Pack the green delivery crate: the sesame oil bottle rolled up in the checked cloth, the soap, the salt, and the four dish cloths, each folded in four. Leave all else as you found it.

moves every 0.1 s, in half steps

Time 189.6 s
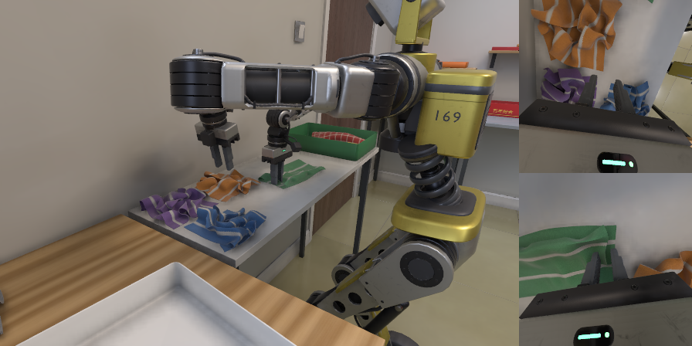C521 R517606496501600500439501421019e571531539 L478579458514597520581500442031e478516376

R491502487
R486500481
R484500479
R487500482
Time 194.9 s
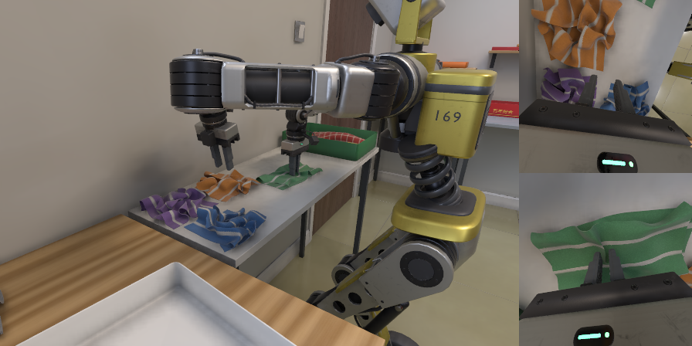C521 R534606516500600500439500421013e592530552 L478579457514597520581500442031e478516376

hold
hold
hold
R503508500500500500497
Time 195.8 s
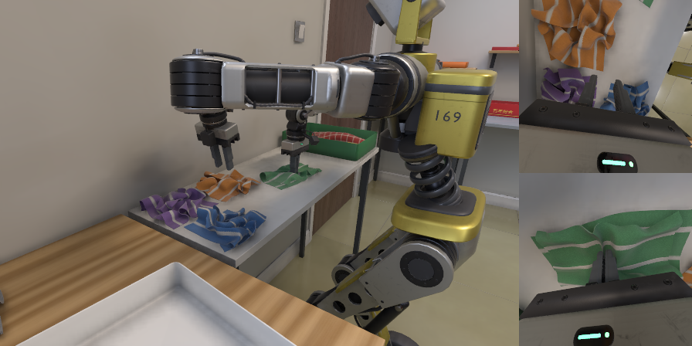C521 R534606516500600500439500421002e592530552 L478579457514597520581500442031e478516376

R501508499
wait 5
R500500500500500500500
hold
hold
hold
R500500500
hold
hold
hold
R500500500500500500510
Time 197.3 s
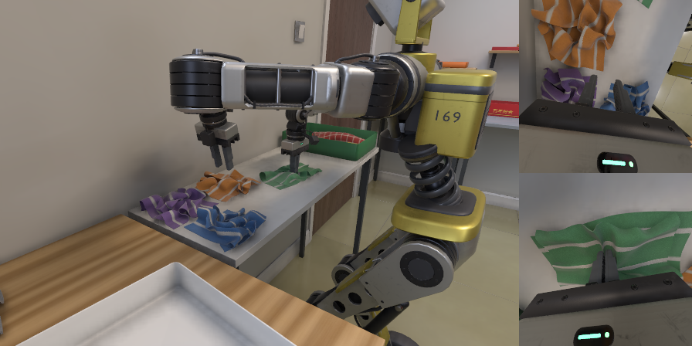C521 R534606516500600500439500421002e593530552 L478579458514597520581500442031e478516376

R500500500500500500507
hold
hold
R500500500500500500509
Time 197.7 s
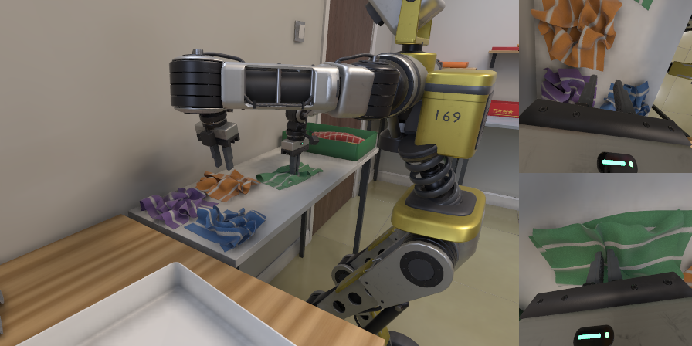C521 R534606516500600500439500421008e593530552 L478579458514597520581500442031e478516376

hold
hold
hold
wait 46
R500500500500500500508
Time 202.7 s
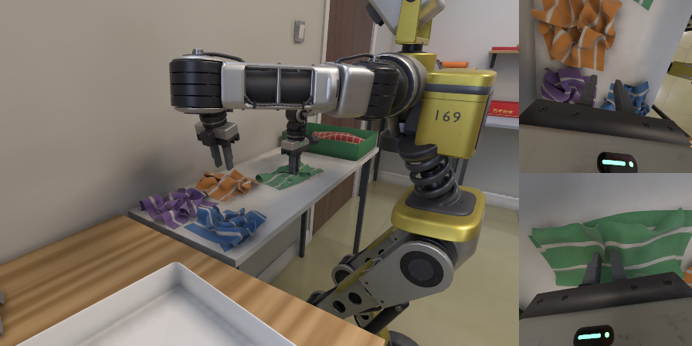C521 R534606516500600500439500421017e593530552 L478579458514597520581500442031e478516376

hold
hold
hold
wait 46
R500500500500500500508
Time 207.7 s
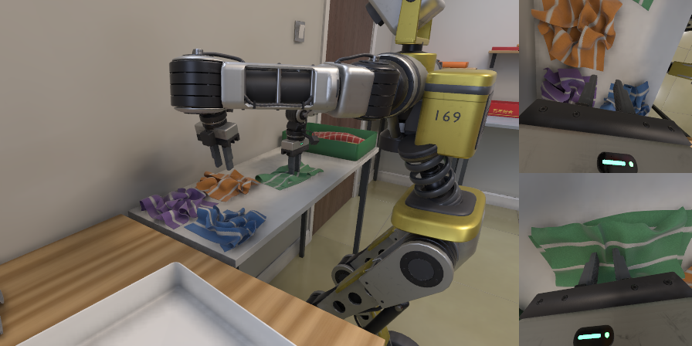C521 R534606516500600500439500421026e593530552 L478579458514597520581500442031e478516376

hold
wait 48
R500500500500500500508
hold
hold
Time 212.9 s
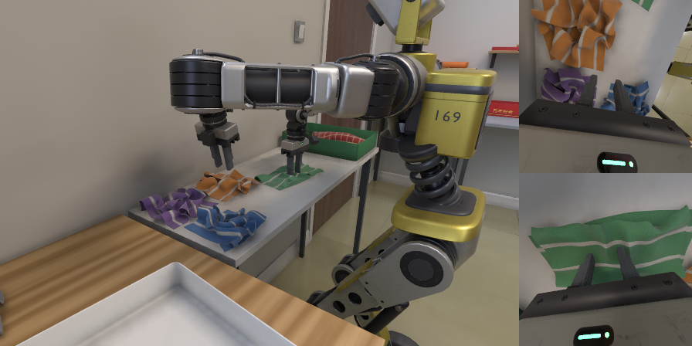C521 R534606516500600500439500421041e593530552 L478579458514597520581500442031e478516376

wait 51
R500498500
R501492499
R501480499
R500470497
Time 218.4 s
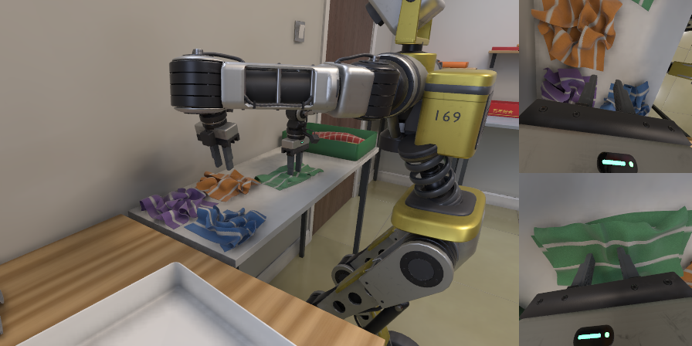C521 R534604516500600500439500421041e593529552 L478579458514597520581500442031e478516376

R495466494500502500500
R491466490501502499496
R478464472
R463462455500500500497
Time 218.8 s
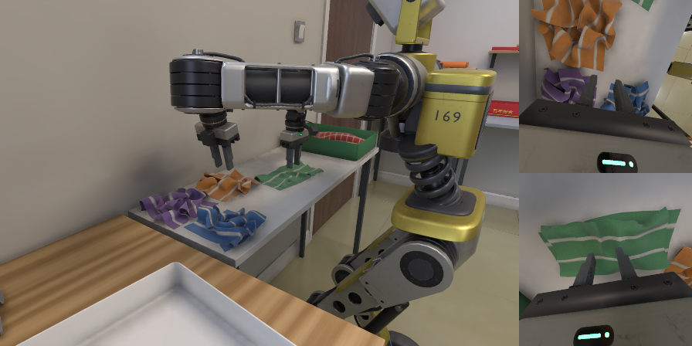C521 R531597513500600500438501421037e590526552 L478579458514597519581500442031e478516376

R455472446
R455484446
R455496446
R458504449
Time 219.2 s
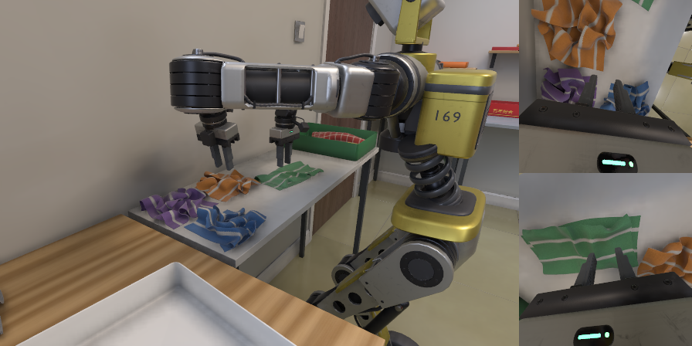C521 R522593502501600500438501421034e578525545 L478579458514597519581500442031e478516376

R466512458
R475512469
R488508484
hold
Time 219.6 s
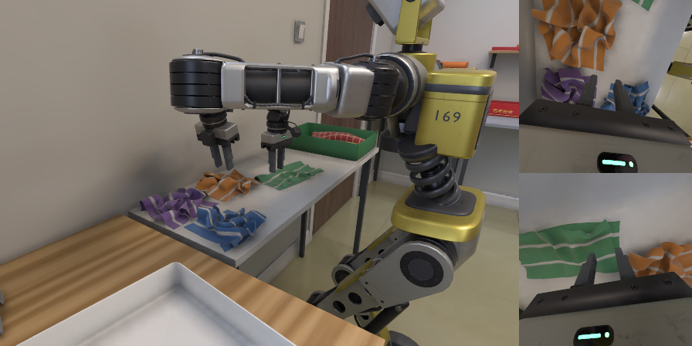C521 R516595495501600500438501421034e571527540 L478579458514597520581500442031e478516376

hold
R500500500
hold
R497504500
R497512500501502499500
R497520500501504499497
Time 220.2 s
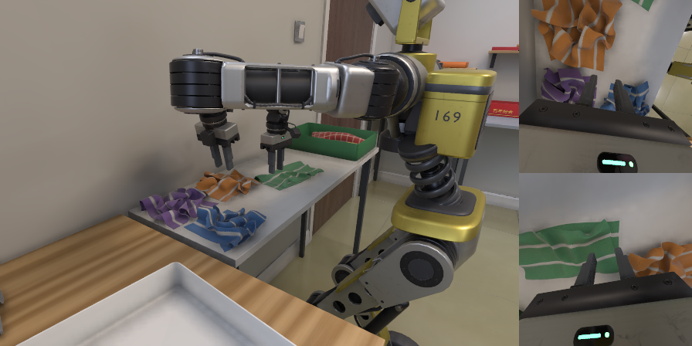C521 R516596495501600501438501422034e570527540 L478579458514597520581500442031e478516376

R494528500503506497500
R494532500503508497500
R493534498503510497500
R494530500501508499500
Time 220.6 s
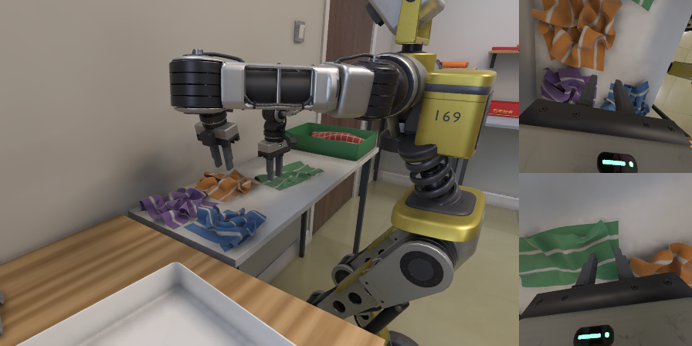C521 R515601495503600502434503425031e568531537 L478579458514597520581500442031e478516376

R494524500501506499500
R497514500
hold
R500500500
hold
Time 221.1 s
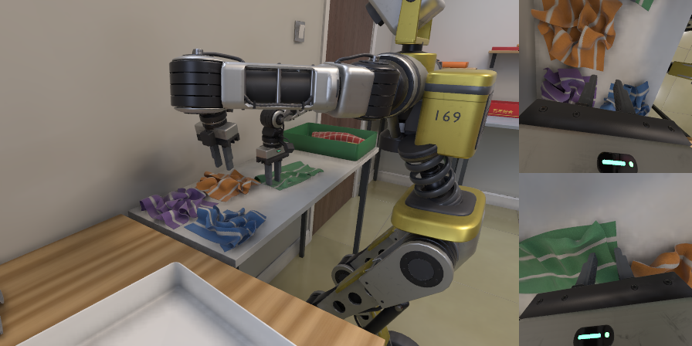C521 R514606495504600503432505427031e567533536 L478579458514597520581500442031e478516376

hold
R500502500
R500504500
R500506500
R500506500
R500508500
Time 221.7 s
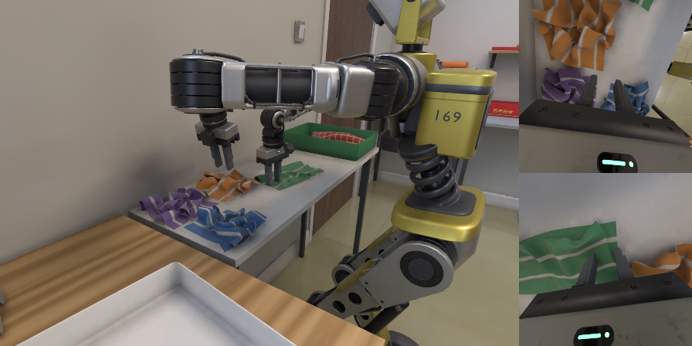C521 R514606495503600503432504427031e567533536 L478579458514597520581500442031e478516376

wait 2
R501510501
R501510501501500499493
R503510503
R504510504501502499497
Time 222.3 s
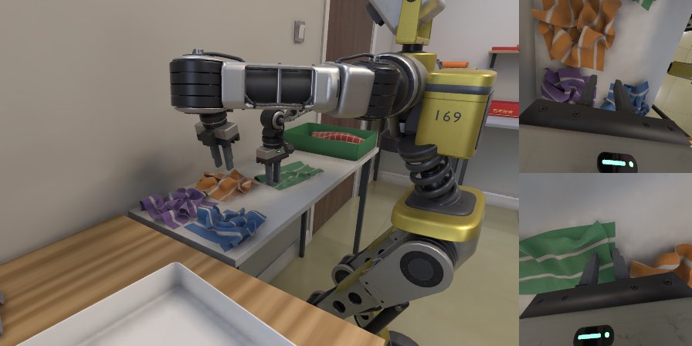C521 R514606494503600503432504427024e567533536 L478579457514597520581500442031e478516376

R505510506
R507510507501500499494
R507510507
R508510506501500499495
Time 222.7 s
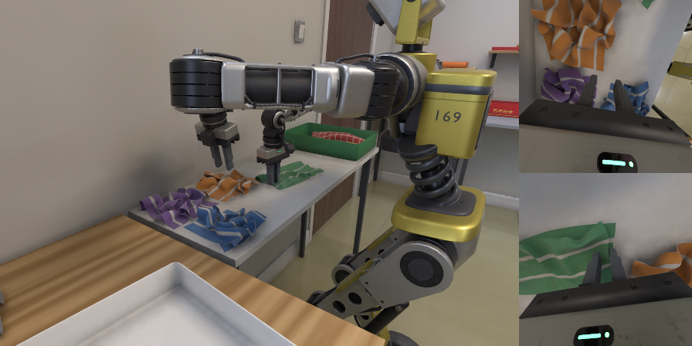C521 R514606495502600503432504427016e568533537 L478579457514597520581500442031e478516376

R509510508
R509510508500500497495
R507510507
R505510506500500497497
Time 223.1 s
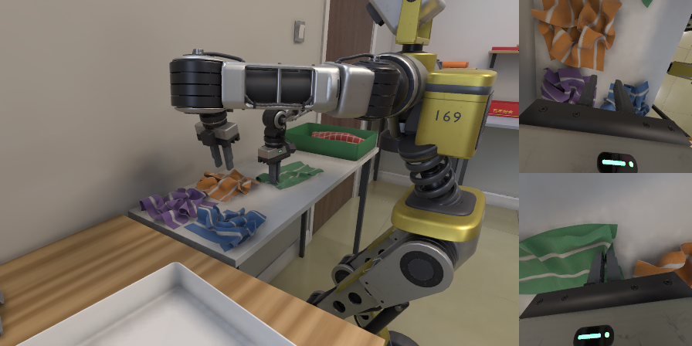C521 R515606496503600503432504427006e569533537 L478579457514597520581500442031e478516376

R507510507
R508510506
R508512506
hold
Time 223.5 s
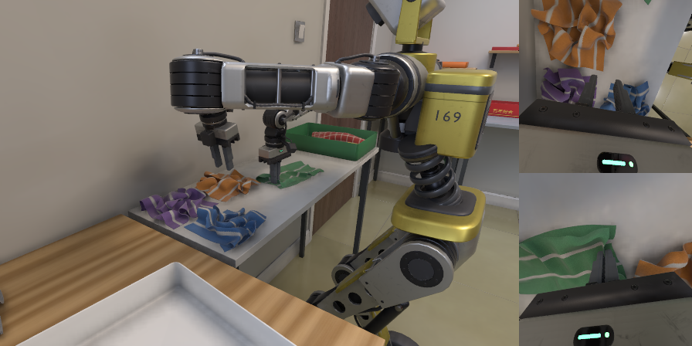C521 R516606497503600503432504427002e569533538 L478579457514597520581500442031e478516376

R505510506
hold
hold
R505510503501502499500
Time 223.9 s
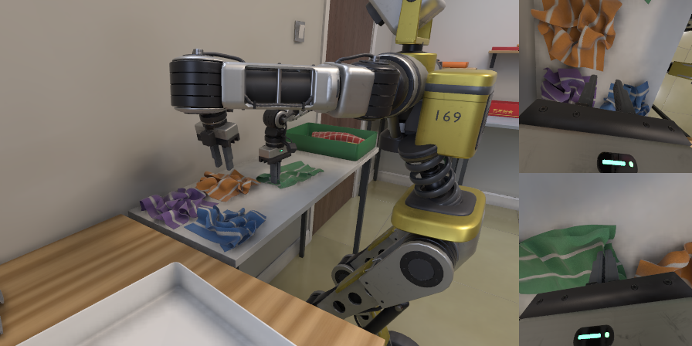C521 R516606497503600503432504427002e569533538 L478579457514597520581500442031e478516376

hold
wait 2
R501502501
R504500502
R505496503500500497500
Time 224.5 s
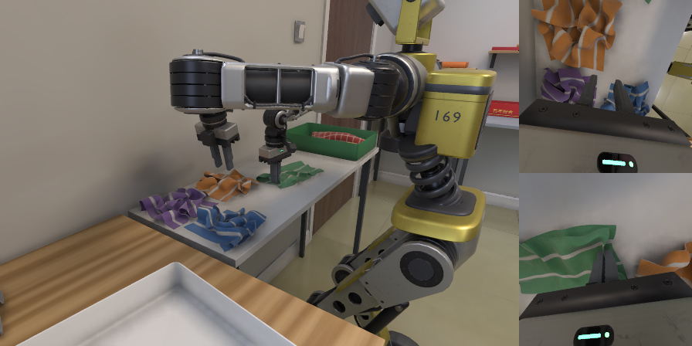C521 R516606497503600503431505428002e569532538 L478579458514597520581500442031e478516376

R504486504
R503480503501500499500
R504478504
R505476506
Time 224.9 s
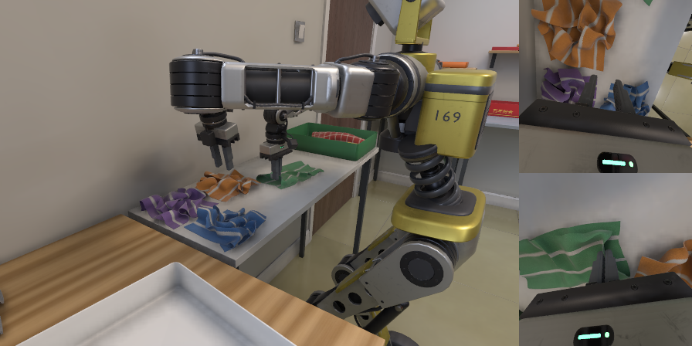C521 R517603498504600504431506428002e570530539 L478579458514597520581500442031e478516376

R507474507499500501500
R509474508496500504500
R511476512496500504500
R509478510496500504500
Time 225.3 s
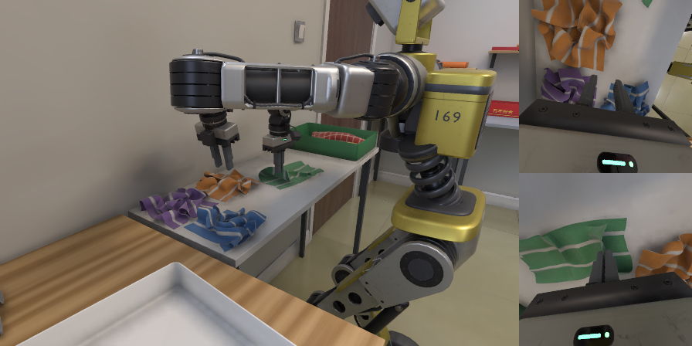C521 R519597500502600502431503427002e574528542 L478579458514597520581500442031e478516376

R507484507
R504492504
hold
hold
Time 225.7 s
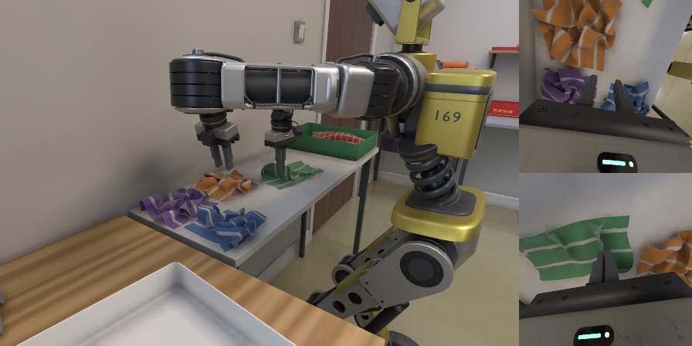C521 R520595501501600501431501427002e576527544 L478579458514597520581500442031e478516376

R496506496499500501500
R492512491
R488520489
R487524488499500501500
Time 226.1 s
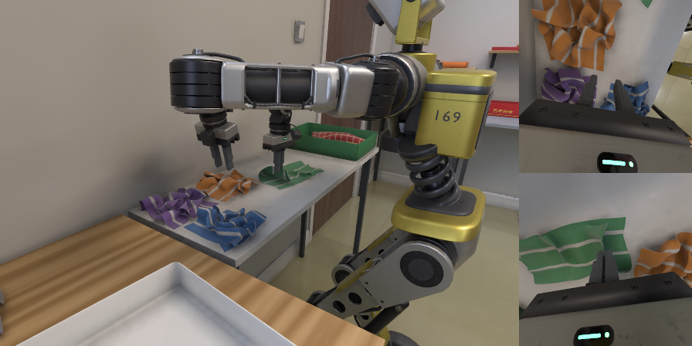C521 R519597499501600500431500427002e574528543 L478579458514597520581500442031e478516376

R489526491
R495524494
R497524497
R499522499500500500505
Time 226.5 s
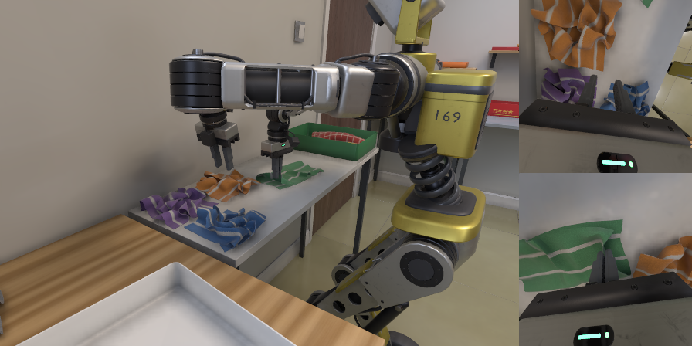C521 R517603498500600499431500427002e573531541 L478579458514597520581500442031e478516376

R499516499
R497510497500500500509
R496504496
R495500494500500500509
